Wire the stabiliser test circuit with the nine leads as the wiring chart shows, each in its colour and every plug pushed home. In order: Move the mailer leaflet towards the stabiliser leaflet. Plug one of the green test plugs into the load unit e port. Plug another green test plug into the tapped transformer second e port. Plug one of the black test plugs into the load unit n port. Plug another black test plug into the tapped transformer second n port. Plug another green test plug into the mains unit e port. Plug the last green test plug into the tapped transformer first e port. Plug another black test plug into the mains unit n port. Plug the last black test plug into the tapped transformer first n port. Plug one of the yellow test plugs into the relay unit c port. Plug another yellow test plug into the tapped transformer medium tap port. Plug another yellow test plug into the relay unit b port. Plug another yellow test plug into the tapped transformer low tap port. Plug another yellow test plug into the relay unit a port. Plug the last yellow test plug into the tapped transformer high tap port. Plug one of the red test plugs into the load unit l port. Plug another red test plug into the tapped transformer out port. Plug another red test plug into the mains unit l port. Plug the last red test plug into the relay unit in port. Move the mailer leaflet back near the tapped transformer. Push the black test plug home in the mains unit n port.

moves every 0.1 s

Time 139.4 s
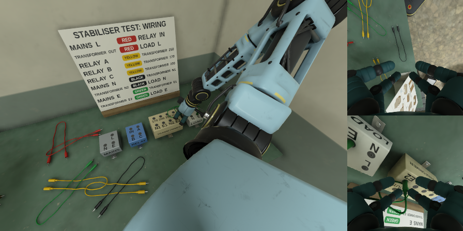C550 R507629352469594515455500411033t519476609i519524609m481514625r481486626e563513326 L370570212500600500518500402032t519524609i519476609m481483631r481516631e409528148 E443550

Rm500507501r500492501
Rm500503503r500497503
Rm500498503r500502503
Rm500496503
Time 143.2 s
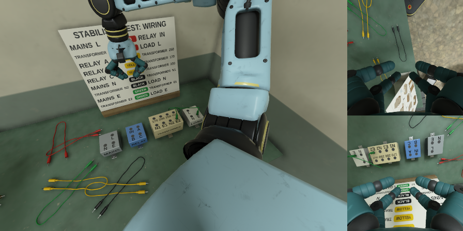C550 R459571353500600500404500474033t519476609i519524609m481517631r481484631e532506332 L370570212500600500518500402032t519524609i519476609m481483631r481516631e409528147 E443550

B500503500
B499513500
B497527500
B495540500
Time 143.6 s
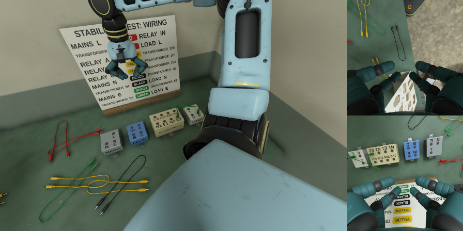C551 R458571352500600499404500474033t519476609i519524609m481517631r481484631e531506329 L370570211500600499518499402032t519524609i519476609m481483631r481516631e408528143 E443550

B494549500
B494554500
B494553500
B495548500
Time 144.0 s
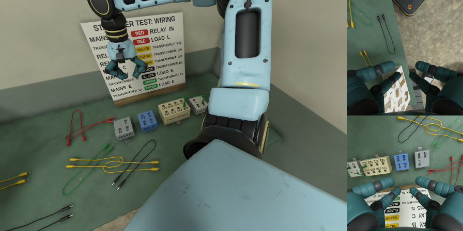C550 R459570353500600500404500474033t519476609i519524609m481517631r481484631e533506334 L370571212500600500518500402032t519524609i519476609m481483631r481516631e410528149 E443550

B496538500
B497526500
B499512500
R504501503
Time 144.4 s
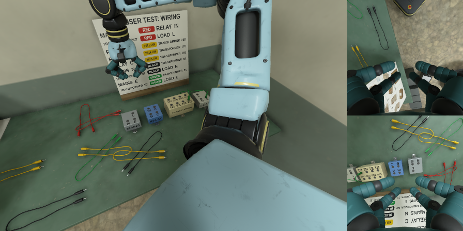C550 R459571353500600500404500474033t519476609i519524609m481517631r481484631e533507334 L370571213500600500518500402032t519524609i519476609m481483631r481516631e410528149 E443550

hold
hold
hold
hold
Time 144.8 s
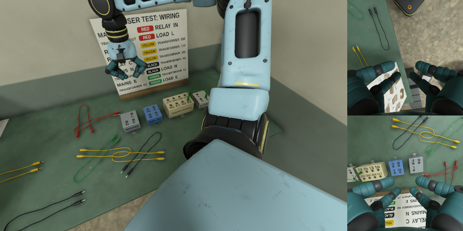C550 R459571352500600499404500474033t519476609i519524609m481517631r481484631e532506332 L370570212500600500518500402032t519524609i519476609m481483631r481516631e409528146 E443550

R514499488492506498500e511511508
R530501481484511497500e524520512
R547504473478516496500
R557506465474518497500
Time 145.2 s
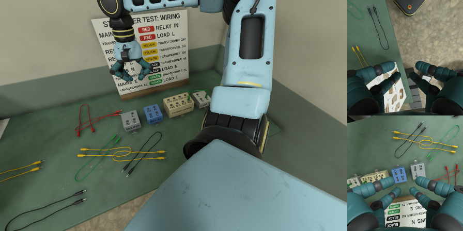C550 R466571348502599488402500483033t519476609i519524609m481517631r481484631e540511335 L370571212500600500518500402032t519524609i519476609m481483631r481516631e410528147 E443550

R555511457470520498500
R547516451466522499500e555561509
R533523447463523501500e547560504
R519528445461523502500e539536494
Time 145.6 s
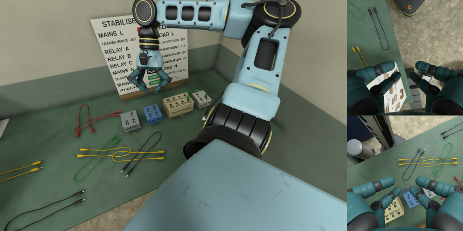C550 R481575334495590456400498507033t519476609i519524609m481517631r481484631e557528338 L370570212500600500518500402032t519524609i519476609m481483631r481516631e409528147 E443550

R507532444460523505500e529511487 L500500500
R499534445461524508500
R487535447463526511500
R476535449467525513500
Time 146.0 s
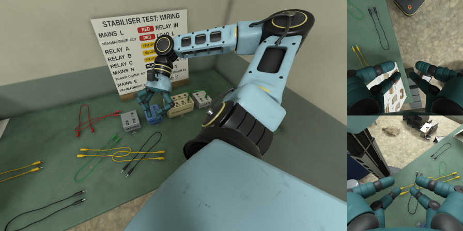C550 R482584318478567429404499529033t519476609i519524609m481517631r481484631e566531334 L370570212500600500518500402032t519524609i519476609m481483631r481516631e409528147 E443550

R461534454472522512500
R451535459478518511500
R449543466484514508500
R453555473489510507500
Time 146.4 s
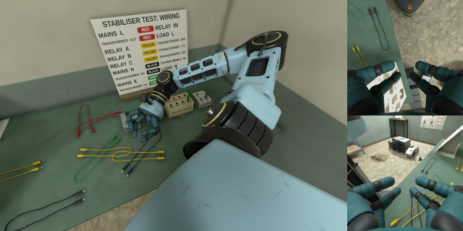C550 R467597302453538420414500551033t519476609i519524609m481517631r481484631e562545339 L370570212500600500518500402032t519524609i519476609m481483631r481516631e409528148 E443550

R464567480493507505500
R474575485496505503500
R484580490498504502500
R490581493499503501500e478556492
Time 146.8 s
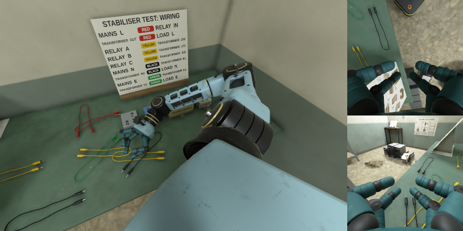C550 R457618297447529421417500556033t519476609i519524609m481517631r481484631e554567341 L370570212500600500518500402032t519524609i519476609m481483631r481516631e409528147 E443550

R495574495
R498561496
R500540497
hold
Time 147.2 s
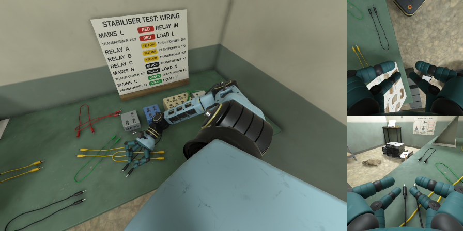C550 R455637296445528421418500557033t519476609i519524609m481517631r481484631e549581338 L370570212500600500518500402032t519524609i519476609m481483631r481516631e409528147 E443550

hold
R501503500
hold
hold
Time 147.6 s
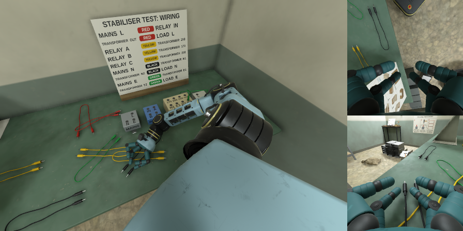C550 R455641296445529421418500557033t519476609i519524609m481517631r481484631e549582338 L370570212500600500518500402032t519524609i519476609m481483631r481516631e409528147 E443550

R499507497500498500500
R497514494500497500500
R497517493500497500500
R498516495
